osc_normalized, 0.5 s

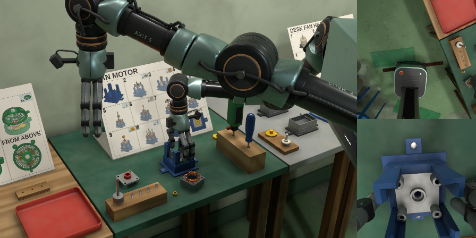R 432 -485 61, -3 6 -100, -49 87 7, 82, tips 0 -51 145, 12 49 147, -12 49 147. L 628 -10 473, 3 -2 -100, 2 -100 2, 126, tips 0 75 145, 12 -74 147, -12 -74 147. Base. Camera 480 893 964, -3 -87 -49, -100 2 1

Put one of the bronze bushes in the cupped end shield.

[-0.001, -0.004, 0.237, 0.000, 0.000, 0.000, -0.31, 0.000, 0.000, 0.000, 0.000, 0.000, 0.000, 0.000, 0.000, 0.000, 0.000, 0.000, 0.000, 0.000, 0.000, 0.000, -1.00, 0.000, 0.000, 0.000, 0.000, 0.000, 0.000, 0.000, 0.000, 0.000, 0.000, 0.000, 0.000]
